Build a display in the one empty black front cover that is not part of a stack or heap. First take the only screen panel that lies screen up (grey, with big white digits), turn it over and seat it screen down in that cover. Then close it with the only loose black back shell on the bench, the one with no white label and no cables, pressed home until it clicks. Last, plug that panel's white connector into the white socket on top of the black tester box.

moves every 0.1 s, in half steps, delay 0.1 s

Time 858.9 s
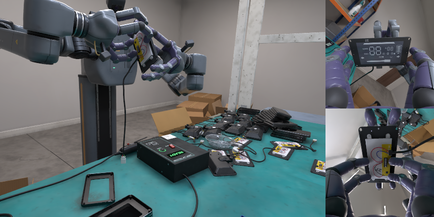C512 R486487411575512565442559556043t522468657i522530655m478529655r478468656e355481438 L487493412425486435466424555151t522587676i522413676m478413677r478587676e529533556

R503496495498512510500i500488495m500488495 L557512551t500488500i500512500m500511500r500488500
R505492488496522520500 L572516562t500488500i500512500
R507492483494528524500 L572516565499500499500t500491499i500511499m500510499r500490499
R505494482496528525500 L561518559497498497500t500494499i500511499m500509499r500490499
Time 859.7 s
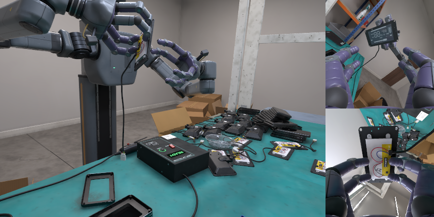C512 R489486404585538538448546572043t522468657i522530655m478530655r478468656e349482442 L504502430430490430457428554111t522569676i522438676m478436676r478563676e537540576

R508492482493528525500 L480534507497484484500t500492500i500512500m500511500r500488500e505510536
R509494484494528527500 L480536507496484487500t500492500i500512500m500511500r500488500
R509492484496528525500 L480534507496484487500t500491500i500512500m500511500r500488500
R509494484496526525500 L478536506498484486500t500491500i500512500m500512500r500488500
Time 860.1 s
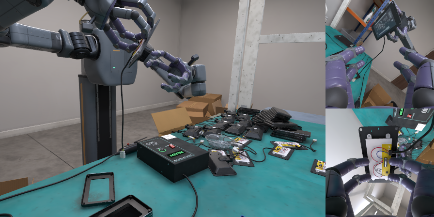C512 R490485399582554518456540580043t522468657i522530655m478530655r478468656e349480442 L500509431438495422443434549087t522559676i522453676m478449676r478549676e537543583

R509494484496526525500 L478536506497484484500t500490500i500512500m500512500r500488500
R509494484496528525500e525462491 L480536507497484484500t500489500i500512500m500512500r500488500
R508494485496528525500 L480534507498484486500t500488500i500512500m500512500r500488500
R504494486497528524500 L480534507498484486500t500488500i500511500m500513500r500488500
